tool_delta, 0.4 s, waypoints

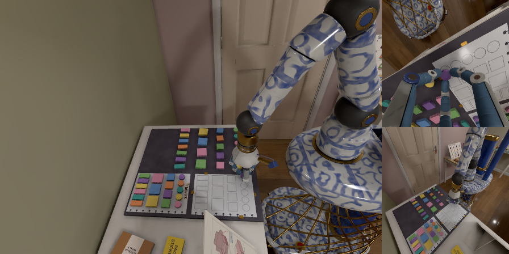R 121 675 459, 0 100 0, -90 0 -43, 20, tips 0 -17 146, 17 9 147, -15 8 146. Base. Camera 715, -7 68 73, 99 11 0

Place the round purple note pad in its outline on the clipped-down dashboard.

R500498508496497500486t500501499i497499499m502498499 B500500500
